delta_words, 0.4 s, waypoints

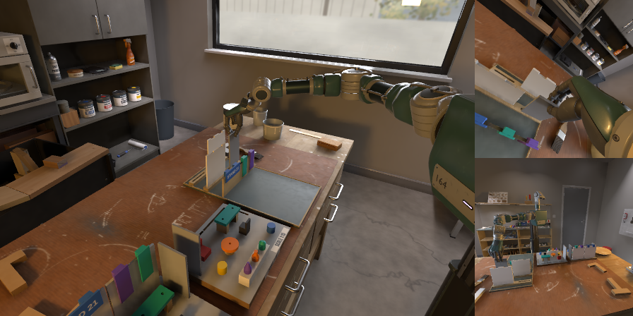R -2 480 1071, -1 100 0, -87 0 49, 1, tips 15 40 124, 25 56 126, 6 56 125, -9 38 59, -21 41 53. Base. Camera 656, 1 49 87, 100 -2 0

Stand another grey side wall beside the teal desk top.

R right 8 up 81 near 29 tipaway 2 ccw 7 tipright 1 close 1t502515494i498494497m500494497r500500501l500500500 B500500500
